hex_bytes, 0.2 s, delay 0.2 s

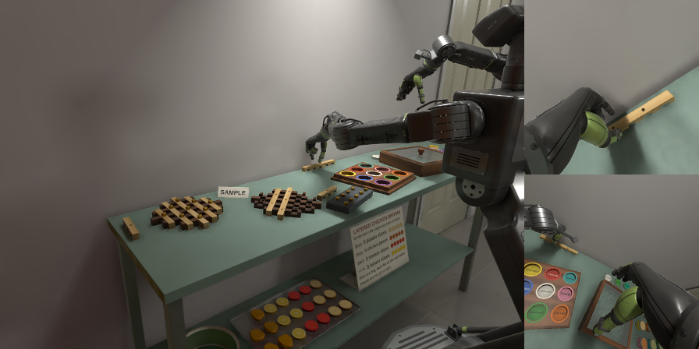R 597 156 1413, 0 100 1, -42 -1 91, 96, tips 15 -12 123, 21 106 124, 4 106 125, -13 107 122, -28 104 102. L 248 435 1522, -4 100 4, 61 5 -79, 17, tips 15 -25 125, 15 -69 125, 7 -44 75, -10 -40 66, -21 -39 60. Base. Camera 484, 0 32 95, 100 0 0

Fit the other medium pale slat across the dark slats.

8008008008008008000008008008008008008008008008008008008008008008007FE80184C7F87FD802D23800800800800800800800800800800800800800800800800800800
